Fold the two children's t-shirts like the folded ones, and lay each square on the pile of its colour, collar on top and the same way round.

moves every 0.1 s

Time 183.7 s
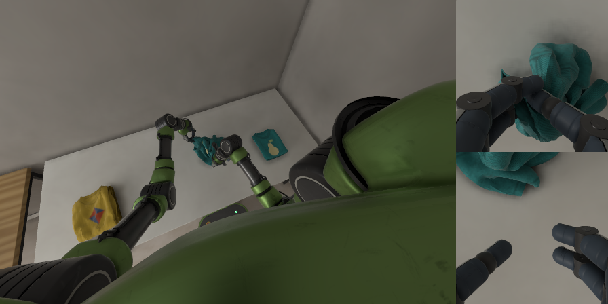C564 R490700331507597525585481550035t500473645i512526647m488526647e553653258 L445702368516599494553497585000t500503644i512501645m488495648e438641271

R448508508509499504500
R455511506509499502500
R461515504508499500500
R464516503508499500500
R466517503508498499500
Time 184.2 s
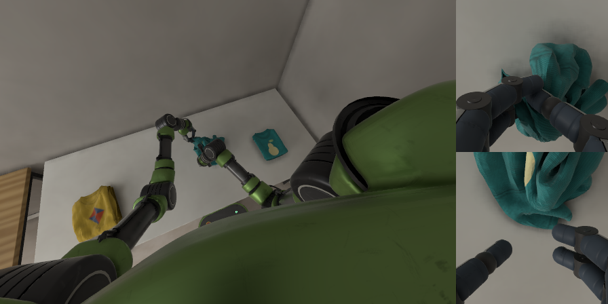C564 R472705335505593535585477548035t500473645i512526647m488526647e548654265 L445702368516599494553497585000t500503644i512501645m488495648e438641271

R467517503508498499500
R467518504508498499500
R468517503508498499500
R476512502
hold
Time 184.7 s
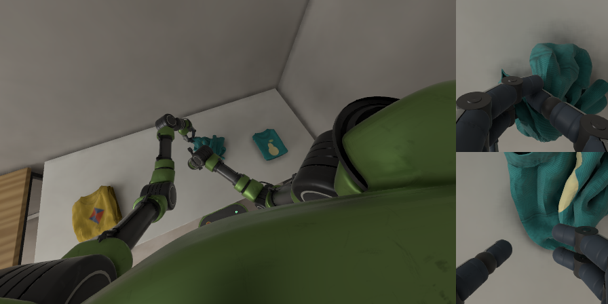C564 R459712336506589545583471547035t500473645i512526647m488526647e542654270 L445702368516599493553497585000t500503644i512501645m488495648e438641271

hold
hold
hold
hold
R503509504498495503500
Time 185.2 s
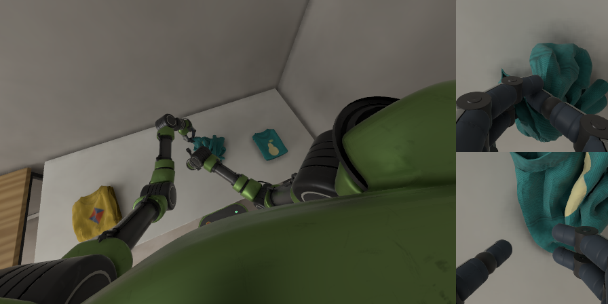C564 R458712337505589546583470547035t500473645i512526647m488526647e541654270 L445702368516599494553497585000t500503644i512501645m488495648e438641271

R505518508495490505500
R507525512492487507500
R507527514491485508500
R507527514491485508500
R506527514492485508500
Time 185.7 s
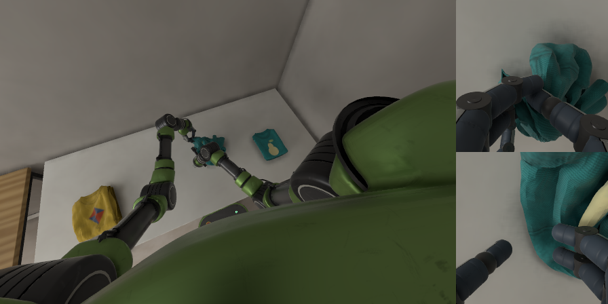C564 R460722341490593536575483564035t500473645i512526647m488526647e540654272 L445702368516599494553497585000t500503644i512501645m488495648e438641271

R505523512494489506500
R503519509
R503515507
R502513506
R502513506
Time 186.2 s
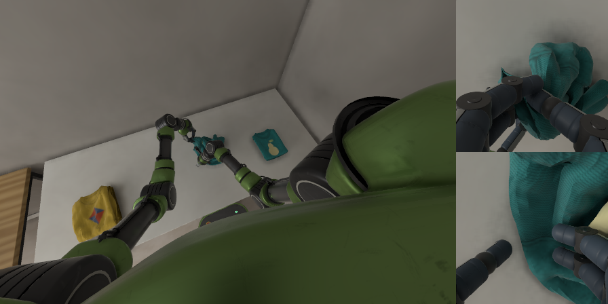C564 R461730345483594531570489570035t500473645i512526647m488526647e538653276 L445702368516599494553497585000t500503644i512501645m488495648e438641271

R501513506
R501509505
hold
hold
hold
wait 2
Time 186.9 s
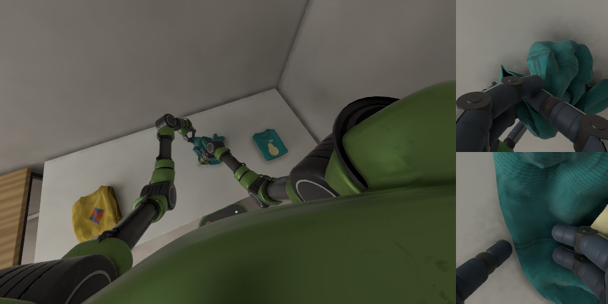C564 R461733347483594531570489570035t500473645i512526647m488526647e536653278 L445702368516599494553497585000t500503644i512501645m488495648e438641271

hold
R500503499
R499505498
R498507498
R498508498
hold
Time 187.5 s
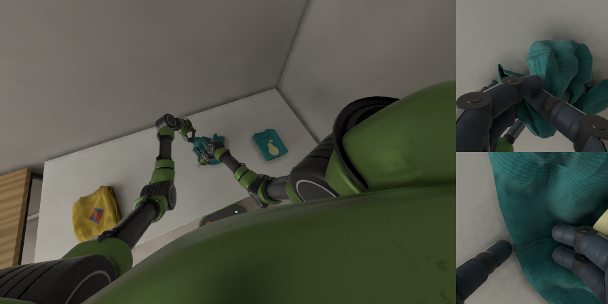C564 R461735346483594531570489570035t500473645i512526647m488526647e536653279 L445702368516599493553497585000t500503644i512501645m488495648e438641271

hold
hold
Rt500499501
hold
Rt500498501
hold
hold
hold
hold
Rt500497501
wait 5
R501501500t500503500i500496500m500496500
R502501501t500505500i500495500m500495500
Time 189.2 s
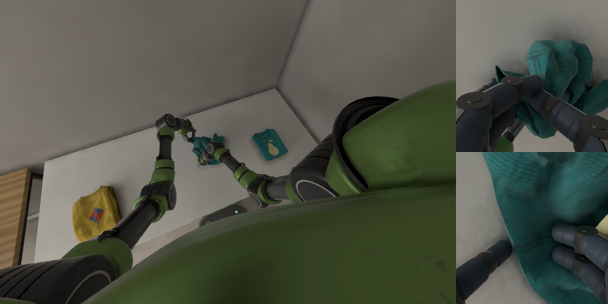C564 R461735346483594531570490570035t500474646i512526647m488526647e535653279 L445702368516599494553497585000t500503644i512501645m488495648e438641271

R504501503
R504500503t500505500i500495500m500495500
R504500503t500505500i500495500m500495500
R504500502t500505500i500495500m500495500
R504499502t500505500i500495500m500495500
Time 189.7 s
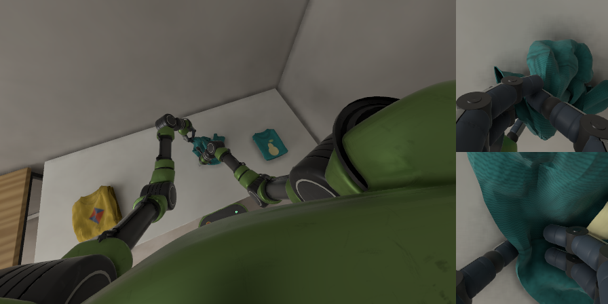C564 R462735348483594531570489570019t500481645i512518647m488518646e535652279 L445702368516599494553497585000t500503644i512501645m488495648e438641271

R504499502t500505500i500495500m500496500
R504499502t500505500i500495500m500496500
R503499503t500505500i500495500m500496500
R503499503t500505500i500495500m500496500
R503499503t500505500i500495500m500496500
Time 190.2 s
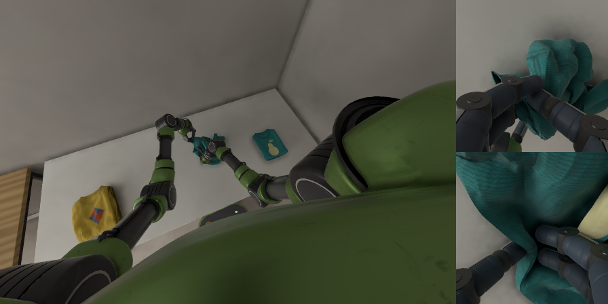C564 R463735349483594531570489570006t500488645i512511647m488512646e536652280 L445702368516599494553497585000t500503644i512501645m488495648e438641271

R503499502t500505500i500495500m500496500
R503499502t500505500i500495500m500496501
Rt500505500i500495500m500496501
Rt500506500i500494500m500495500
Rt500503499i500493499m500494499
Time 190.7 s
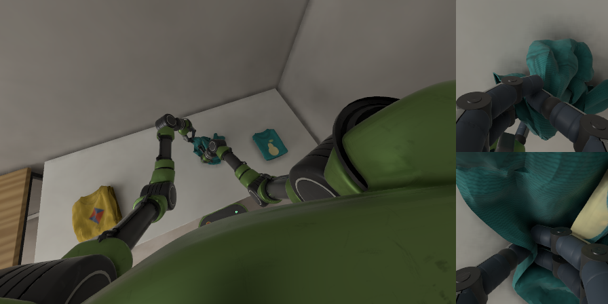C564 R464735350483594531570489570000t500492647i512507648m488508647e536652280 L445702368516599494553497585000t500503644i512501645m488495648e438641271

Rt500502498m500493499
Rt500504498i500496498m500495499
Rt500515494i500489495m500492496
Rt500524488i500483491m500485492
Rt500530482i500477487m500480488
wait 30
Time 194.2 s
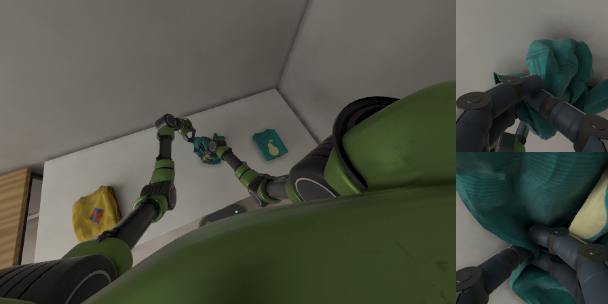C564 R464735350483594531570489570000t500494646i512505648m488505646e536652280 L445702368516599494553497585000t500503644i512501645m488495648e438641271

R501498491499502501500 L500503494500501500500
R501496483498504501500 L501508489501502501500
R502494476498505501500 L501511484501503501500
R502493473498506501500 L502512482501504501500
R502492473497506501500 L501513481501504501500
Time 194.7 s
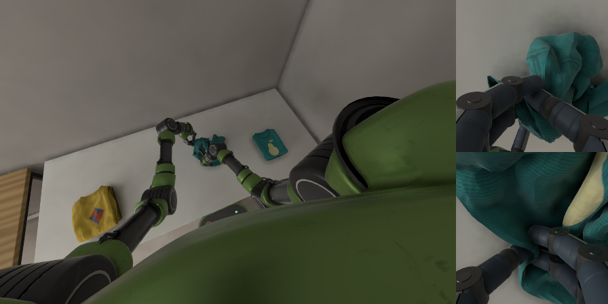C564 R465734344484594530574491567000t500494646i512505648m488505646e539653275 L445705365515599494555497583000t500503644i512501645m488495648e439643267

R502493472497506501500 L501513482501504501500
R501493473497506501500 L501514482501504501500
R501494473497506501500 L501513483501504502500
R502495473497506501500 L500515483501505502500
R502496472497507501500 L500515484502506502500
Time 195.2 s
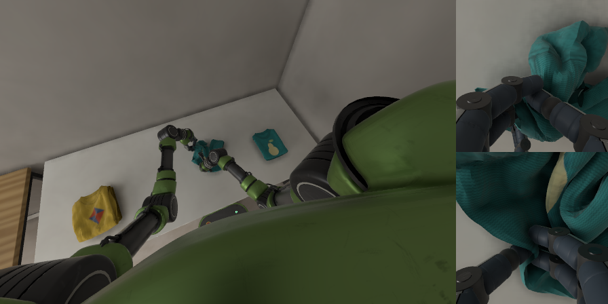C564 R465731332485595527580495560000t500494646i512505648m488505646e544654268 L446711358512599494560497580000t500503644i512501645m488495648e439646262

R502496472497507501500 L500517485502506502500
R502497472497508501500 L500517486502506502500
R502497472497507501500 L499517487502506502500
R502498472496507501500 L499517487501506502500
R502498472496507501500 L499517487501506502500
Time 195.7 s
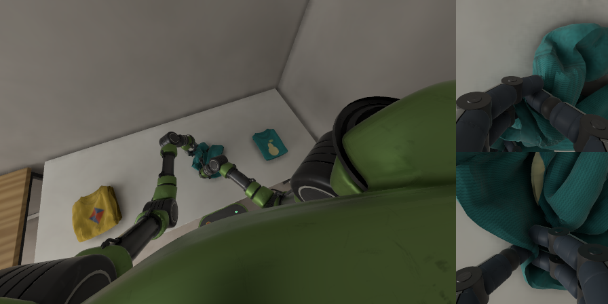C564 R466730322487596524585499552000t500494646i512506648m488505646e550654263 L445718353509600496567497574000t500503644i512501645m488495648e440648258

R502498473497507501500 L500516487501506502500
R501498481498506501500 L500512490
L500507494501503500500
R500499495 L500502497
hold
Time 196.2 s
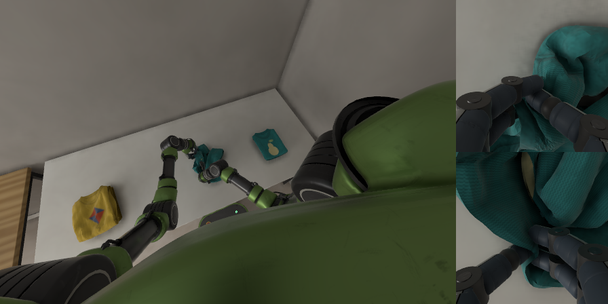C564 R466730316487597523588500547000t500494646i512506648m488504646e554653260 L445722350508600497571497571000t500503644i512501645m488495648e440648256

hold
hold
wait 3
Lt500482489i500511493m500518490
Lt500501497i500494499m500500497
Lt500516500i500484500m500487499
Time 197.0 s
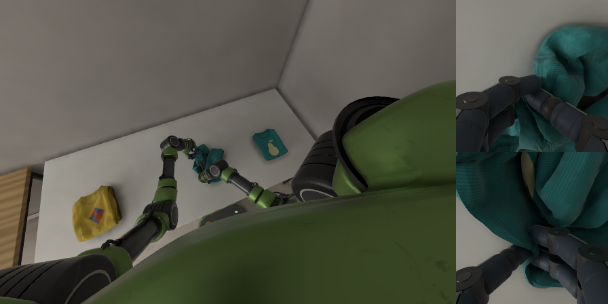C564 R466730316487597523588501547000t500494646i512506648m488504646e554653260 L445722350508600497571497571000t500504643i512498645m488495647e440648255

Lt500523501i500478501m500481499
Lt500525502i500480502m500478499
Lt500513501i500486501m500487500
Lt500504501i500493501
Lm500499500
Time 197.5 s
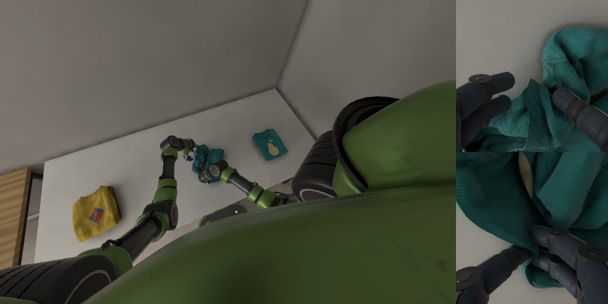C564 R466730316487597523588501547000t500494646i512506648m488505646e554653260 L445722350508600497571497571036t500528645i512476646m488474646e440648256

hold
Lt500499500m500501500
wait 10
L496495503501503503500
L492490506503507505500
L489486510504511507500
L489486512503512506500
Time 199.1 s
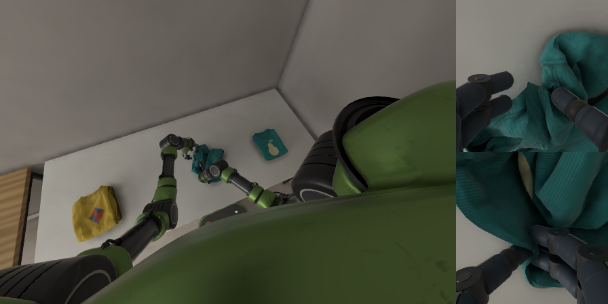C564 R466730316487597523588501547000t500494646i512506648m488505646e554653260 L443720352504600498575498567034t500526646i512475647m488475646e439648256

L491490515502513505500
L494494519501514503500
L496497521501514501500
L498498521500514500500
L499499516500510500500
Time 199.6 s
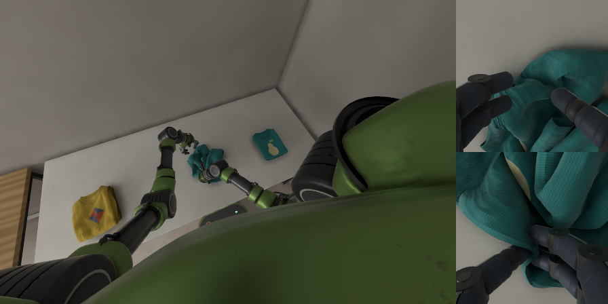C564 R466730316487597523588501547000t500494646i512506648m488505646e554653260 L440717358499600500585500553034t500526646i512475647m488475646e438644266

L500499509500506500500
hold
hold
hold
hold
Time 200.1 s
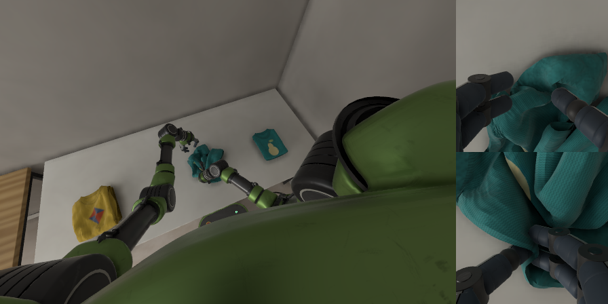C564 R466730316487597523588501547000t500494646i512506648m488505646e555653260 L440717361500600500588500547034t500526646i512475647m488475646e437642270

L500499499
L500502499500503500500
L501506498500509500500
L501510497500515500500
L502513497500518500500
L502514497500520500500
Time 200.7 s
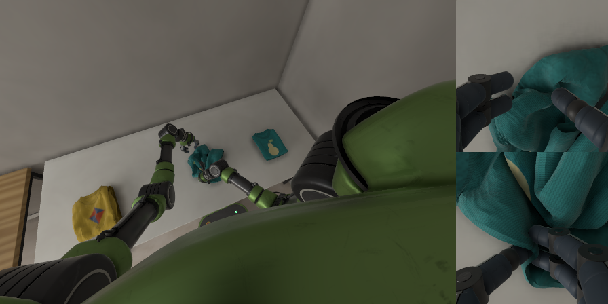C564 R466730316487597523588501547000t500494646i512506648m488505646e554653260 L440720361499600500593500536034t500526646i512475647m488475646e437640272

L502514497500520500500
L501514497500520500500
L501514497500520500500
L502514497500516500500
L502514498500511500500
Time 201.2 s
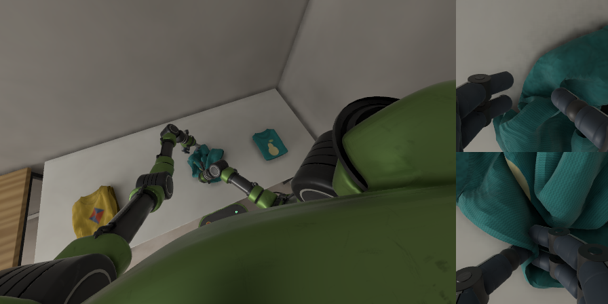C564 R466730316487597523588501547000t500494646i512506648m488505646e555653260 L441726360499600500600501510034t500526646i512475647m488475646e435635280

L503515498
L503514498
L503512498
hold
hold
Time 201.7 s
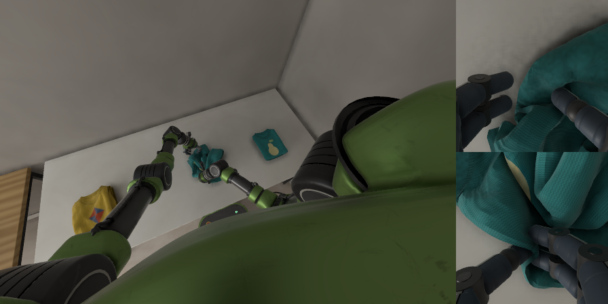C564 R466730316487597523588501547000t500494646i512506648m488505646e555653260 L442731360499600500600501505034t500526646i512475647m488475646e435629287

hold
hold
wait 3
L500498498
hold
hold
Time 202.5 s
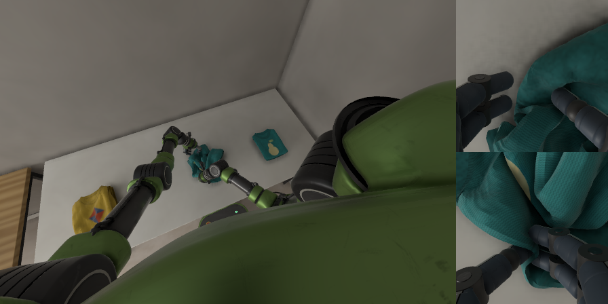C564 R466730316487597523588501547000t500494646i512506648m488505646e555653260 L442732360499600500600501505034t500526646i512475647m488475646e435630286

hold
hold
L500501498
L500504498
L500506498
L500507498
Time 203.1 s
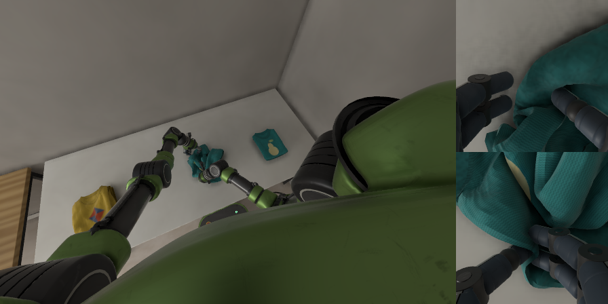C564 R466730316487597523588501547000t500494646i512506648m488505646e555653260 L442733360499600500600501505034t500526646i512475647m488475646e435628288

L500505498e496477522
L500503497e496478520
L500501497e497485513
Le498492507
hold
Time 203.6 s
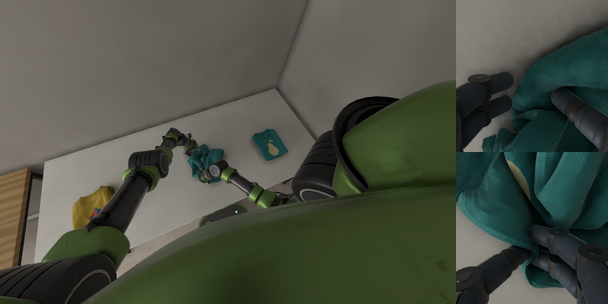C564 R466730316487597523588501547000t500494646i512506648m488505646e555653260 L442735359499600500600501505034t500526646i512475647m488475646e434621295

hold
hold
L502498499t500496500i500505500m500503501e501506494
L504498499t500495500m500504501e503511490
L505499498t500495500i500506500m500505500e504512489
L505499498t500495500i500506500m500506500e503509492
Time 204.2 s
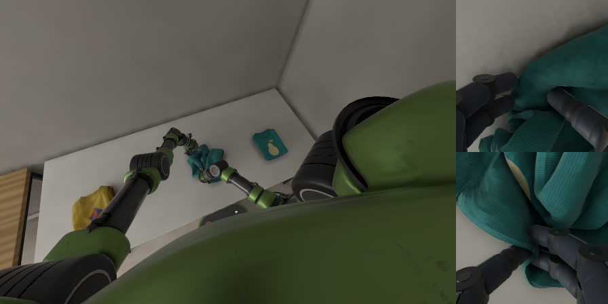C564 R466730316487597523588501547000t500494646i512506648m488505646e555653260 L442735359499600500600501505027t500522646i512480647m488478647e434623293

L505499498t500495500i500506500m500506500e502505495
L505499498t500495500i500506500m500506500e502503497
L505498499t500495500i500506500m500506500e502502498
L505498499t500495500i500506500m500506500e502501499
L505498499t500495500i500506500m500506500e502500499
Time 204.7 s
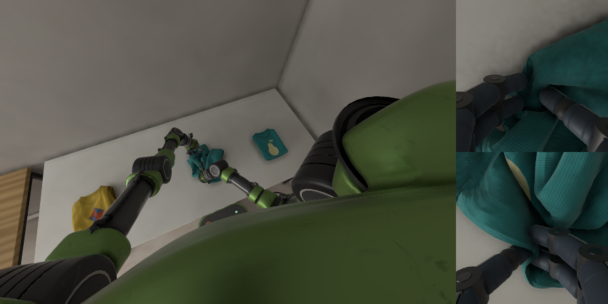C564 R466730316487597523588501547000t500494646i512506648m488505646e555653260 L444735360499600500600501505011t500515646i512488647m488486647e436625291

L505499498t500495500i500506500m500506500e502500499
L505499498t500495500i500506500m500506500e502500499
L504499498t500495500i500506500m500506500e502501499
L504499499t500495500i500507500m500506500e501499499
Lt500494500i500506499m500507499e501499500
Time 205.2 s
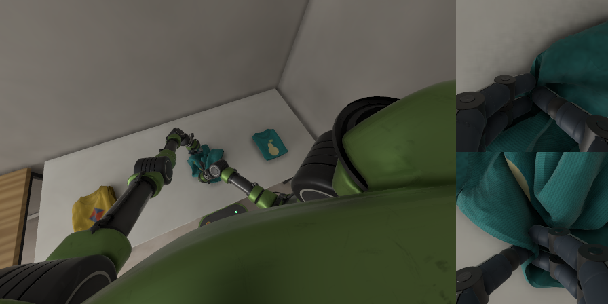C564 R466730316487597523588501547000t500494646i512506648m488505646e555653260 L446735360499600500600501505000t500509646i512495648m488494647e436626291

Lt500494500e500499500
Lt500493499e500499500
Lt500488494i500512495m500510496e500498500
Lt500479487i500519490m500518491e499498500
Lt500472482i500525486m500524487e499498500
Lt500474483e499498500
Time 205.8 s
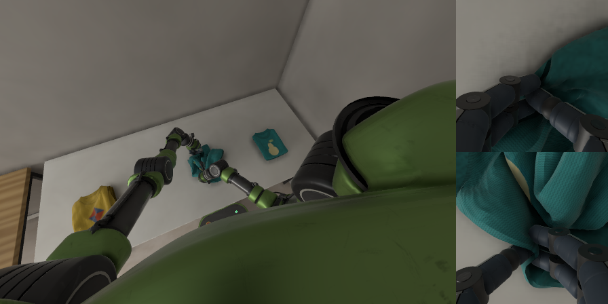C564 R466730316487597523588501547000t500494646i512506648m488505646e555653260 L446735360499600500600501505000t500502644i512499647m488499647e437626291

Lt500477485e500498500
Le500498500
Le500498500
Lt500479486e500498500
Le500498500
Le500498500
Le500498500
Le500498500
L500497499501499500500t500483489i500515491m500515491
L500494499502498500500t500501497i500498497m500497497
L500492497503497500500t500517501i500477500m500476501
L501489497503497500500t500529502i500470501m500471501
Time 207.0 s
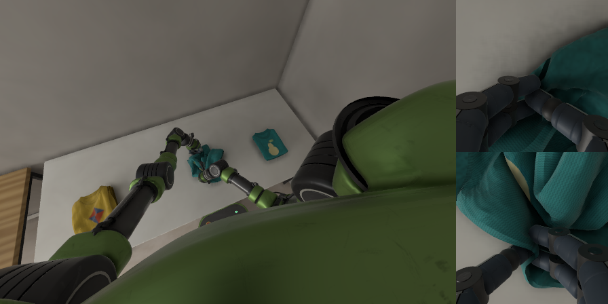C564 R466730316487597522588501547000t500494646i512506648m488505646e555653260 L446734360499600501600501506000t500503643i512498645m488498645e437631285

L501489497503497501500i500474502
L501488498503497501500
L500489498504497501500
L500489498504497501500
L499490498503497500500
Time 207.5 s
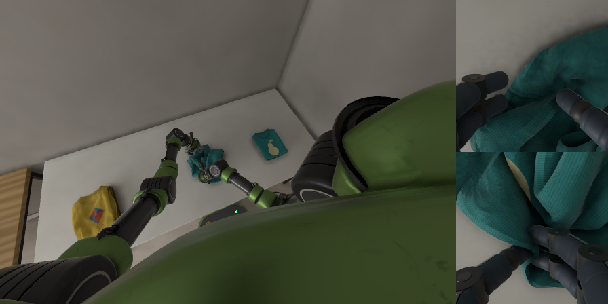C564 R466730316487597522588501547000t500494646i512506648m488505646e554653260 L446730359498600506599501511043t500531645i512471647m488471647e438638275

L499489498503497500500
L498490498502496500500
L497490499502496500500
L497490499502497500500
L496490499502497500500
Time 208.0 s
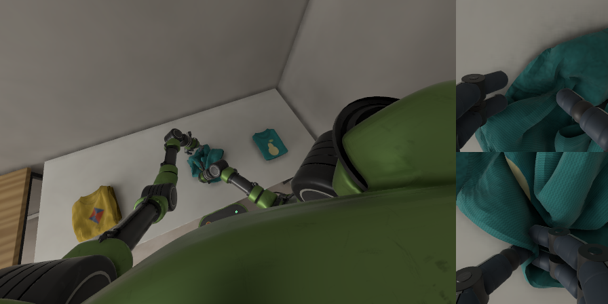C564 R466730316487597523588501547000t500494646i512506648m488505646e555653260 L445726359498600509599501516044t500531645i512470647m488471647e439642270

L497490499502497501500
L497490499502497501500
L497490499502497500500
L497490499503497500500
L497490499502497500500
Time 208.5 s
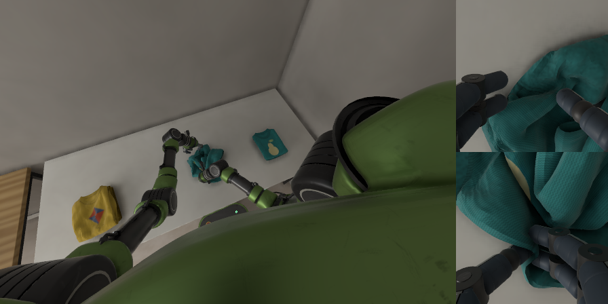C564 R466730316487597523588501547000t500494646i512506648m488505646e555653260 L444722360497599511598501519044t500531645i512470647m488471647e439644267

L497490499502497500500
L497491500502498500500
hold
hold
hold
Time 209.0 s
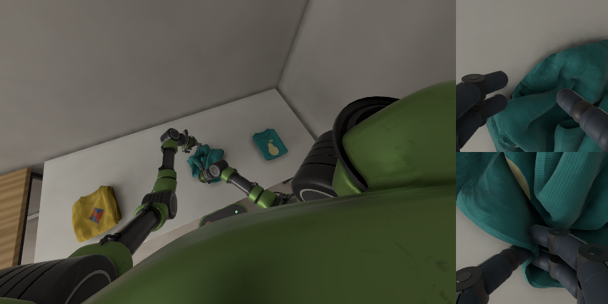C564 R466730316487597523588501547000t500494646i512506648m488505646e555653260 L443719360497599514597500522044t500531645i512470647m488471647e439645264

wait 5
L501499500498505501500t500496501i500506500m500506500
L502498501496510501500
L503497502494515501500t500495500
L504496503493517501500i500503499m500503499
L504496502493517501500t500492498i500506499m500506499
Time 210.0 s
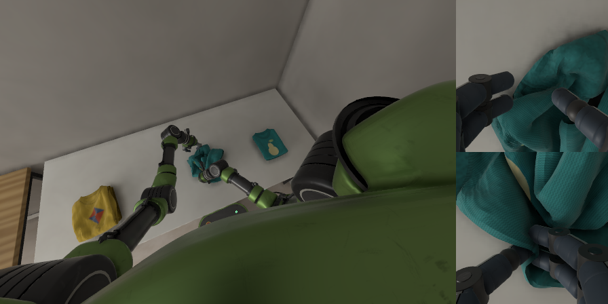C564 R466730316487597523588501547000t500494646i512506648m488505646e555653260 L444719360497599510599502512034t500527646i512476647m488476647e438642270

L504495502493517501500t500498500i500501500m500501500
L504495502493517501500i500499500m500499500
L504495502494516501500
L503497501495512500500
L502498500t500501500
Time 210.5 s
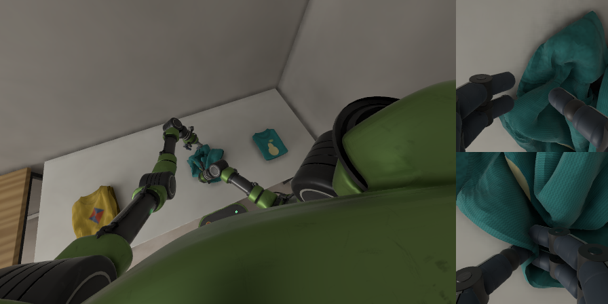C564 R466730316487597523588501547000t500494646i512506648m488505646e555653260 L445718361497600501599503487031t500524646i512477646m488477646e438635281

L501499499499503500500
hold
L500499498
hold
hold
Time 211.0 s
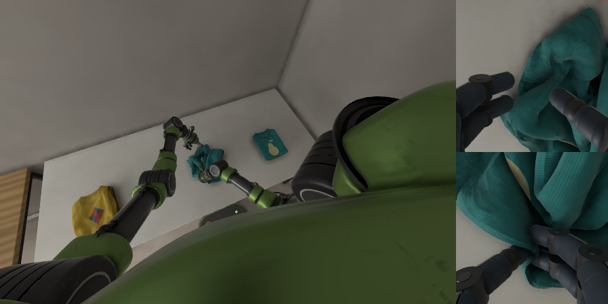C564 R466730316487597523588501547000t500494646i512506648m488505646e555653260 L445718361497600500599503485032t500525645i512476646m488476646e438634282

R500499499 L500500499
Re500504500 L500504499e499503502
Re501510499 L500508499e499508502
R500499499e502516498 L500514499e500515502
Re502520498 L500518499e500519501
Re502523498 L500522499e500522501
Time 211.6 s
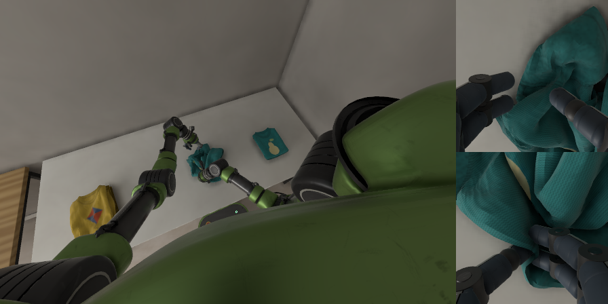C564 R466727316487597522588501547000t500494646i512506648m488505646e555654259 L445718361497600500599503485032t500525645i512476646m488476646e438634282

Re502524498 L500523499e500523501
Re502523499 L500522499e500522501
Re501520499 L500519499e500519501
R500500499e500516500 L500515499e500515501
Re500511500 Le500509501
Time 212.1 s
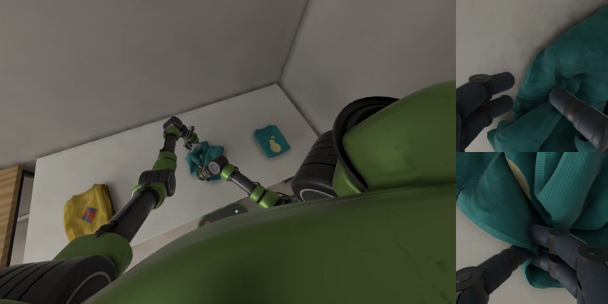C564 R466718316487597522588501547000t500494646i512506648m488505646e556654258 L445718361497600500599503485032t500525645i512476646m488476646e438634282

hold
hold
hold
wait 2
L501503499
L501506499
